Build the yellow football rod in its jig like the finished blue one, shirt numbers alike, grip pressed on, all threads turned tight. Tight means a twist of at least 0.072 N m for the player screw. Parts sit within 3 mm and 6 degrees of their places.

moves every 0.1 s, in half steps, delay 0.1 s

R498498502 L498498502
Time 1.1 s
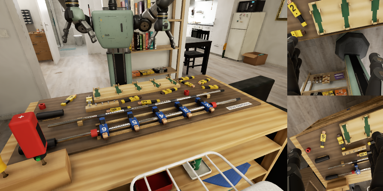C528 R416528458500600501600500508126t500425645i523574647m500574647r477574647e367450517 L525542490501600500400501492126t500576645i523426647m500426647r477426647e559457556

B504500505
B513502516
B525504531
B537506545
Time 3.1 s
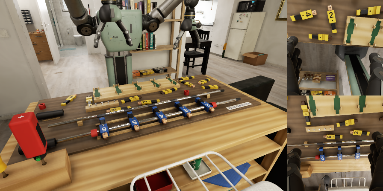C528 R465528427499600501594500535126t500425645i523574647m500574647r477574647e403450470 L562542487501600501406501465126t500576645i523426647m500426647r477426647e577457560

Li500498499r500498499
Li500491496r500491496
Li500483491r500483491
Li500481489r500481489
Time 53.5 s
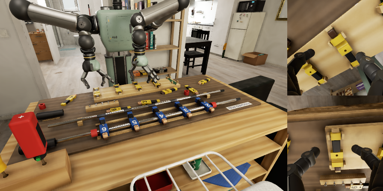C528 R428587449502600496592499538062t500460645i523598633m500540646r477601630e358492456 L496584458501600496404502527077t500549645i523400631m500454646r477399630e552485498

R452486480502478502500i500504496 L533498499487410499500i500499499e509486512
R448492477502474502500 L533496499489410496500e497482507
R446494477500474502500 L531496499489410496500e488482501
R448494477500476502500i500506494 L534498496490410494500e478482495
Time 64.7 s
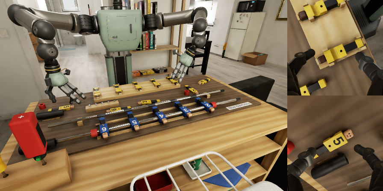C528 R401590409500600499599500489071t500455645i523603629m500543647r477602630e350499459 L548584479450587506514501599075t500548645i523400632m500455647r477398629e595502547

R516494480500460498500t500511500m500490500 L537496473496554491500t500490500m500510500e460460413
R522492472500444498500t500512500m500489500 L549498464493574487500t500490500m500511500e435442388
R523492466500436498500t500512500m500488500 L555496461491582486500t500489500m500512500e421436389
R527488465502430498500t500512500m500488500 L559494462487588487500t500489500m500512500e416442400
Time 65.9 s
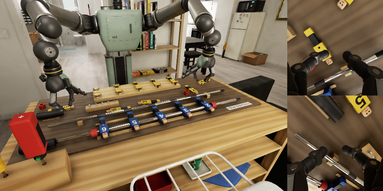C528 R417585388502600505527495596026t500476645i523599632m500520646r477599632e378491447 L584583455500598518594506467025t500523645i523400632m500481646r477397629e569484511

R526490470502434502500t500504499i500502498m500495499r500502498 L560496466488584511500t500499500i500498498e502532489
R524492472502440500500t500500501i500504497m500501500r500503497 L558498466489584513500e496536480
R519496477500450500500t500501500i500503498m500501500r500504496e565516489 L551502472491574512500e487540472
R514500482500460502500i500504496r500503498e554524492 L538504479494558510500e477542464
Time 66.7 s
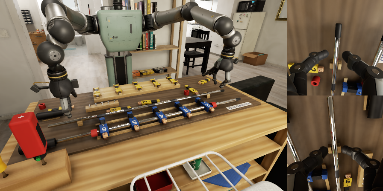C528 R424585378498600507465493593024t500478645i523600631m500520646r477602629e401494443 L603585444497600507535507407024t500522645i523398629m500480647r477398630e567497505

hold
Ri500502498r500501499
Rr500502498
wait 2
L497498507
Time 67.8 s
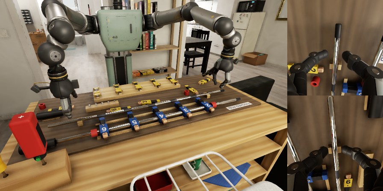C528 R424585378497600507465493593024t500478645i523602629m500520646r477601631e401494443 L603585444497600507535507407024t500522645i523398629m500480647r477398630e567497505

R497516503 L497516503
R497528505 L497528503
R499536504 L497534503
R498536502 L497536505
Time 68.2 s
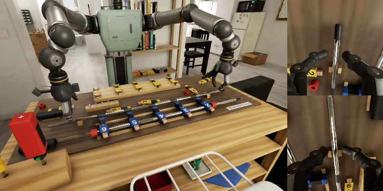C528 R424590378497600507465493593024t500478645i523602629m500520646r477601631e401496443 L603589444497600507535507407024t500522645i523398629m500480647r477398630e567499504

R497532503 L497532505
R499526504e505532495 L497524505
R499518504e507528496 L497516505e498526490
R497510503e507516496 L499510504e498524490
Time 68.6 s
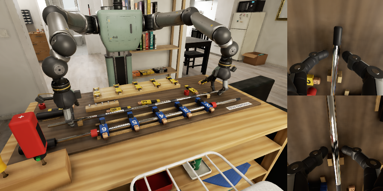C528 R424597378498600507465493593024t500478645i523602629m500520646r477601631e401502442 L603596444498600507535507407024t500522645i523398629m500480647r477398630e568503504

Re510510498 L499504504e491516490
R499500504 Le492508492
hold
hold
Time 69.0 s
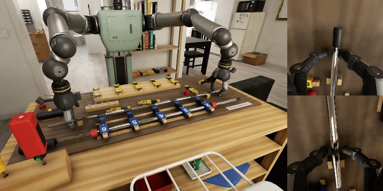C528 R424598378497600507465493593024t500478645i523602629m500520646r477601631e401503442 L603597444498600507535507407024t500522645i523398629m500480647r477398630e568505504

hold
Rr500502498 Lt500499500m500501500r500499499
R499498504500498500500t500504500m500497500 Lt500495500m500504500
Lm500505500
Rt500505500m500496500 Lt500495500m500505500
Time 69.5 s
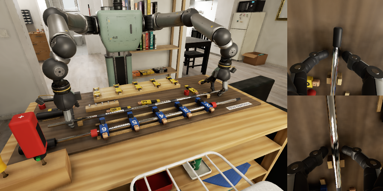C528 R424598378497600507465493593023t500478645i523602629m500519646r477600631e401503442 L603597444498600507535507407022t500521645i523398629m500481647r477399631e568505504

Rt500504500m500496500 Lt500495500m500505500
Rt500504500m500496500 Lt500497500m500502500
Rt500504500m500496500 Lt500496499i500501501m500506498r500499499
Rt500501500m500499500 Lt500492497i500505504m500512495r500502501
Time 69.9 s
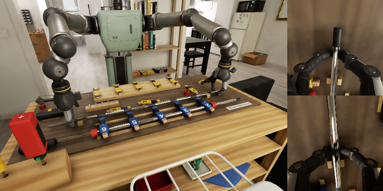C528 R424598378497600507464493593014t500483645i523602629m500515646r477600632e401503442 L603597444498600507535507407011t500516645i523398629m500487647r477399631e568505504

Rt500505498i500498502m500493497r500501499 Lt500488495i500506505m500518492r500505504
Rt500509496i500494505m500486494r500498501 L497496505t500488495i500506505r500506505
R499490504t500512495m500482492r500495504 L497488505t500488495i500506505m500516493r500505504
R499480504i500494505m500484493r500494505 L499480504i500506505r500504503
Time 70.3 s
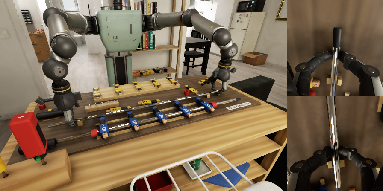C528 R424598378497600507464493593008t500486644i523601631m500512645r477598633e401503442 L603597444498600507535507407005t500514644i523403634m500491645r477406637e568505504

R499466504i500494505r500496503 L499466504i500507505
R497458505i500493505r500497502 L497454505i500506504r500503502
R497456505i500493505r500497502 L497454505
R497464505 L497466507i500503502
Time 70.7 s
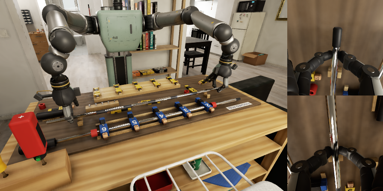C528 R424592378497600507464493593006t500487644i523593637m500511645r477591639e401500442 L603591444498600507535507407005t500513644i523411640m500490645r477410639e568501504

R499478504i500495503r500497502 L499480504i500504502
hold
Lr500501501
Ri500497501 L497498505t500490496i500503502
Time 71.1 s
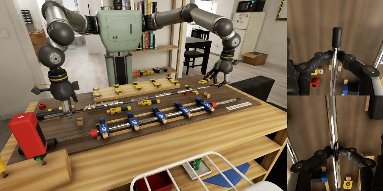C528 R424587378497600507464493593006t500487644i523586641m500511645r477588641e401497443 L603587444498600507535507407005t500513644i523415642m500490645r477411640e567499504

hold
Ri500497502 Lt500495498i500503501m500507497r500500499
Ri500495502 Lt500497499i500501500m500503499
R497496507 L497496507t500499500m500501500
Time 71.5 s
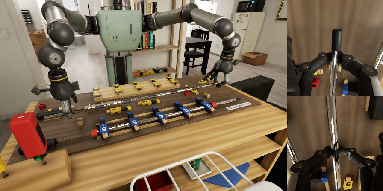C528 R424587378497600507464493593006t500487644i523583643m500511645r477587641e401497443 L603587444498600507535507407000t500509642i523418644m500497643r477413642e567499504

Ri500498501 Lt500500501i500500499m500499501r500495496
Ri500498501 Lt500500501i500497498m500499501r500492495
Lt500500501i500494497m500499501r500490493
Li500491495r500490493
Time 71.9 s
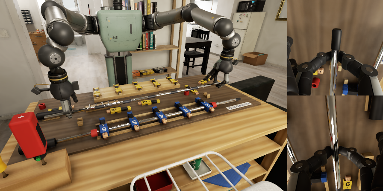C528 R424587378497600507464493593006t500487644i523579645m500511645r477587641e400497443 L603586444497600507535507407000t500510644i523418643m500494645r477414642e567499505

R495496513 L493498516i500491495r500492494
R487494534 L488494536i500492495r500492494
R477490561500502498500 L477490563i500494496r500494495e561478568
R467488588 L469488587i500496497r500495496e575482594
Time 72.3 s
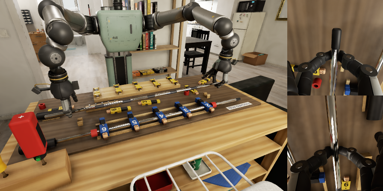C528 R423587381497600507464493593006t500487644i523578645m500511645r477587641e396495443 L602587447497600507535507407000t500511645i523407637m500493646r477406636e571496509

R461490601 L463490601i500496497m500500499
R459496608500500500500 L461494609500500500500m500500499r500496497
R459500608 L459498608i500498498m500501500
R459502608 L459504608i500498499m500501500
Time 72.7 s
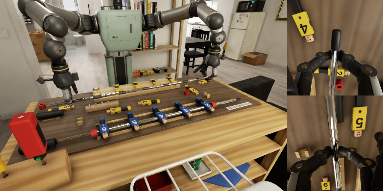C528 R415586401498600506465494593006t500487644i523578645m500511645r477587641e370491450 L594585468498600506535506407001t500511645i523403634m500492646r477401633e587493533

R465508598 L463510599
R470516583e445512531 L469516581t500499500e521514565
R477520561e464510523 L477518561r500498498e514512544
R486516538 L486516538e508512527
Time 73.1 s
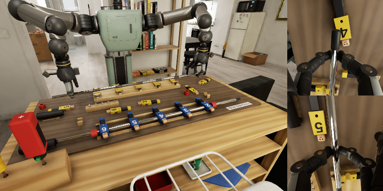C528 R408588422498600506465494593006t500487644i523578645m500511645r477587641e353494459 L586588488498600506535506407002t500511645i523401632m500491646r477401633e595495553

R492510520 L492512520500500500500e502504510
R496504509 L496504509
hold
hold
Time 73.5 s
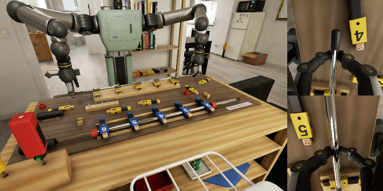C528 R406591427498600506465493593006t500487644i523578645m500511645r477587641e349495461 L584591493498600506535506407002t500511645i523401632m500491647r477402633e596497557

hold
hold
R500496500
R500496498 L502498500
R500498498 Lt500500499
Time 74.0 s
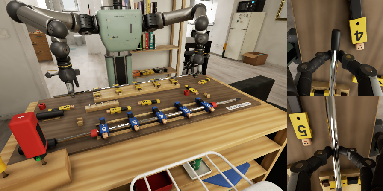C528 R406591427498600507465493593006t500487644i523578645m500511645r477587641e349495461 L584590493498600506535506407002t500511645i523401632m500491647r477402633e596497557

L500498500
hold
Lt500499500
hold
R498498502 L500502502
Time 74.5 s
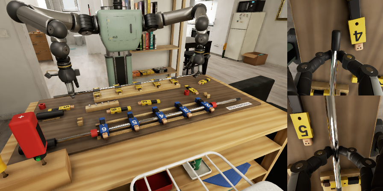C528 R406591427498600507465493593006t500487644i523578645m500511645r477587641e350495460 L584591493498600506535506407003t500512645i523401632m500491647r477402633e596497557

R498502502 L500506502
R499506504 L500510502
R498508502 L500512502
R498508502 L498512502
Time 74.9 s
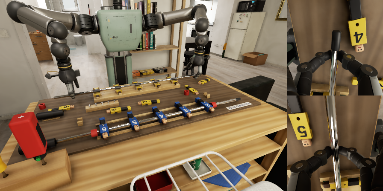C528 R406592427498600507465493593006t500487644i523578645m500511645r477587641e350496460 L584593493498600506535507407003t500512645i523401632m500491647r477402633e596497556

R500508502 L498512502
R500504502 L498508502
R498502502 L498504502
hold
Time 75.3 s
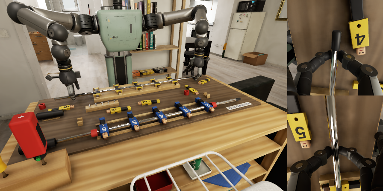C528 R406594427498600507465493593006t500487644i523578645m500511645r477587641e350496460 L585595493498600506535506407003t500512645i523401632m500491647r477402633e596499556

L498498502
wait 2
R500498500t500506498m500491497 Lt500499500m500501500r500498499
Rt500501500m500499500 Lt500499500m500501500r500499500
Rt500499500m500501500 Lt500501500m500499500
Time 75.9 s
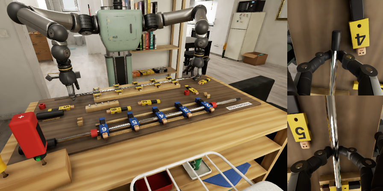C528 R406594427498600507465493593007t500487644i523578645m500512646r477587641e350497460 L584596493498600506535506407003t500512645i523401632m500491647r477402633e596499556

hold
Rt500499499m500500499 Lt500502500m500499500
Rm500500499 Lt500502500m500498500
Rt500496499m500503499 Lt500505500m500495500
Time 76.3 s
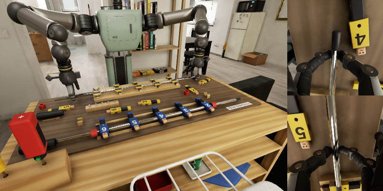C528 R406594427498600507465493593012t500485644i523578645m500514646r477587641e350497460 L584595493498600506535506407005t500513645i523401632m500490647r477403634e596499556

R498494502t500491500i500512494m500509500r500507495 L500496502t500508500i500498499m500492500r500497498
R498472502t500491501i500514492m500509501r500508494 L500482502t500510500i500498498m500490500r500496497
R498450500498496500500i500514492m500506501r500508494 L498466498t500511500i500498498m500489500r500496496
R494454491498468498500t500497501i500512491r500509493 L492454481497508505500t500512500i500497497m500488500r500497497
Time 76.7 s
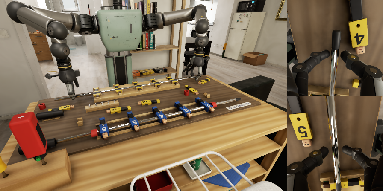C528 R406590427498600506465493593026t500477644i523588640m500522646r477593637e350496460 L585593493498600506535507407022t500521645i523400632m500481647r477400631e596498556

R489470478498436498500i500511491r500508494e508480500 L487452462495516507500t500512500i500496496m500488500r500497497
R485486469498418498500i500508493e512482497 L480464437494524512500t500512500m500488500
R484494465498410498500i500506496e508488498 L473478416493530516500t500512499m500488499
R484498465498408498500r500502498e504492499 L471486410494532518500t500512499m500488499
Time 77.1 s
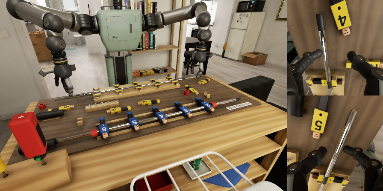C528 R403585422497600503425496566029t500475645i523600631m500522646r477601631e350492462 L581585482492600503521505402049t500534646i523401632m500467647r477401632e594494552

R484498467497408497500e504494499 L472488412494532518500m500492500
R483498469497410497500 L474488420493530516500
R483496469497412497500r500503497 L475490428493526516500t500503500r500496496
R486498473500424498500 L480496441495522513500
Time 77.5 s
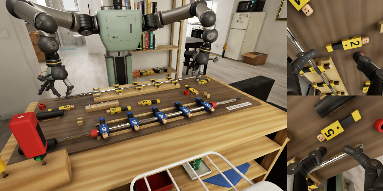C528 R400585414499600500400499503029t500475645i523602629m500522646r477600631e350491462 L575582463480598502497502400068t500543645i523401632m500458647r477400632e588492535

R489498478500440498500 L486502456498516509500
R492498481500462498500 L492508475499508504500
R492498483500482500500 L496512493
R494498493 L498508500
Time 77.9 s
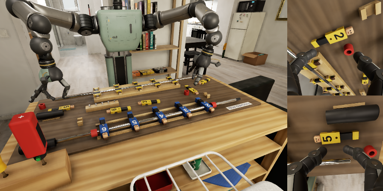C528 R398585408501600500406501466029t500475645i523602629m500522646r477601631e350490461 L573583455474597504487500401069t500544645i523401632m500457647r477400632e583493524

hold
hold
R500498502
hold
hold
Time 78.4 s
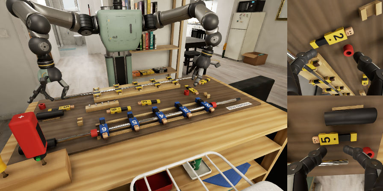C528 R397585407500600500406501465029t500475645i523602629m500522646r477601631e351490461 L572584454474597503488500401069t500544645i523401632m500457647r477400632e583494524

hold
R503498503
hold
R500498502
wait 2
L501514504
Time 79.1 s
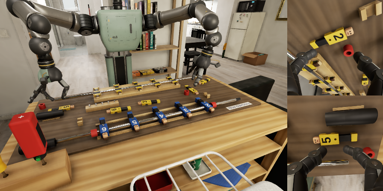C528 R397585407500600500406501465029t500475645i523602629m500522646r477601631e351490461 L573584454474597503488500401069t500544645i523401632m500457647r477400632e583494524

L499530504500498500500
L499540504
L500542502
L500542502
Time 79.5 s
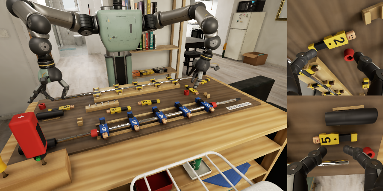C528 R397585408500600500406501465029t500475645i523602629m500522646r477601631e351490461 L572589455474597503489500401069t500544645i523401632m500457647r477400632e583497523

L498534502
L498522502
L500514502
L500506502
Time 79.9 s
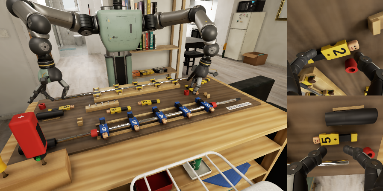C528 R397585407500600500406501465029t500475645i523602629m500522646r477601631e351490461 L572597455474597503489500401069t500544645i523401632m500457647r477400632e583501522

hold
hold
Rt500496500m500504500 Lt500496500m500504500r500497497
Rt500493500m500508500 Lt500493500m500507500
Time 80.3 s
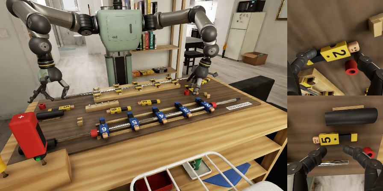C528 R397585408500600500406501465030t500475645i523602629m500523646r477601631e351490461 L573598454474597503489500401069t500544645i523401632m500457647r477400632e583501522

Rt500490500m500510500 Lt500490500m500511500
Rt500488500m500511500 Lt500498500i500496497m500503500r500497497
Rt500488500m500512500 Lt500493499i500498498m500509499r500499499
Rt500487500m500512500 L501498504t500489498i500502502m500515497r500502502
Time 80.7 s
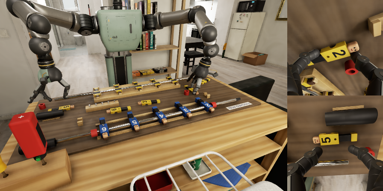C528 R397585408500600500406501465051t500465645i523602629m500534646r477601631e351490461 L573598454474597503489500401058t500539645i523400631m500463647r477401633e583501522

Rt500487500m500512500 L501474504t500489498i500506505m500516497r500505504
Rt500487500m500512500 L495446507t500488499i500506505m500515498r500506504e497466507
Rt500487500m500512500 L470434529i500506505r500506504
Rt500488500m500512500 L441442558i500506505r500506504
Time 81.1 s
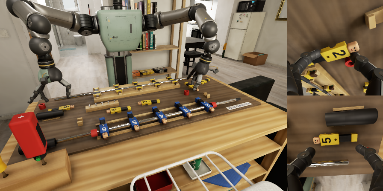C528 R398585407500600500406501465080t500451645i523602629m500548647r477601631e351490461 L572591455474597503489500401053t500536645i523405635m500466646r477408637e584498523

Rt500488500m500511500 L422464581m500516497r500507504
Rt500488500m500511500 L415486587500502500500
Rt500487500m500511500 L423498577t500490498i500503502r500505503
Rt500489500m500511500 L437504564i500503502r500505503
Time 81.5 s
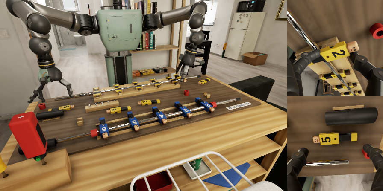C528 R397585408500600500406501465108t500437646i523602629m500562647r477601631e351490461 L555585472475597503488500401053t500536645i523410639m500465647r477415642e590495537

Rt500492500 L458510542
Rt500496499 L478516521e503504503
L492510508e499502496
L497502505e499500496
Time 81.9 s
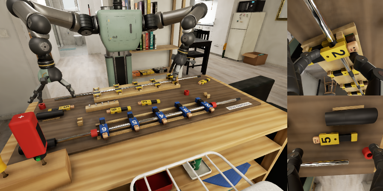C528 R397585408500600500406501465126t500428645i523602629m500572647r477601631e352490461 L547587479475597503488500401053t500536645i523413641m500465647r477419644e592496542

Le500498498
hold
Rt500499500
Lt500491498m500514497
L502500500498504502500t500493499m500512498
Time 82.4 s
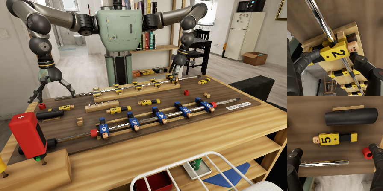C528 R397585408500600500406501465126t500427645i523602629m500572647r477601631e352490461 L547587479475597503488500401053t500536645i523413641m500465647r477419644e592496542

L504504499498506502500t500494499m500511498
L502506502500504502500m500510498
L500508502t500495499i500499499m500509498r500499499
L500508502
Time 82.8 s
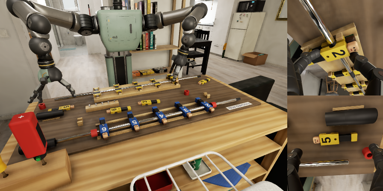C528 R397585408500600500406501465126t500427645i523602629m500572647r477601631e352490461 L547588479473596504485500401053t500536645i523413641m500465647r477419644e592497542

L500506502m500508499
L498504502i500501500r500499499
L500504502r500498499
L500502502t500496500m500508499
